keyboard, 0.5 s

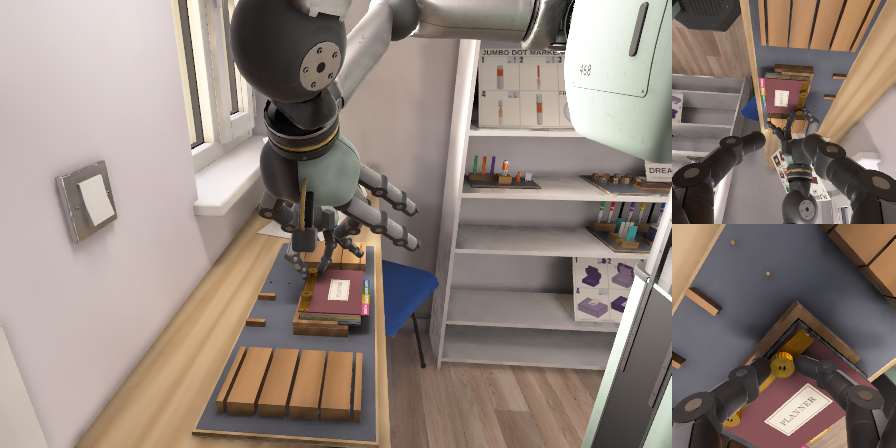R -44 381 694, 0 100 0, 77 0 64, 18, tips 0 -20 145, 23 102 130, 0 16 147, -23 100 132. L -18 183 429, 6 82 57, -100 0 10, 30, tips 0 25 145, 23 -103 129, 0 -23 146, -23 -102 129. Base. Camera 455, 0 38 92, 100 0 0

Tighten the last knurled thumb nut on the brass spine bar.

R> s1 e51 x18 thumb 0 12 -6 index 0 -8 7 middle 0 -22 -10 ring 0 -11 9
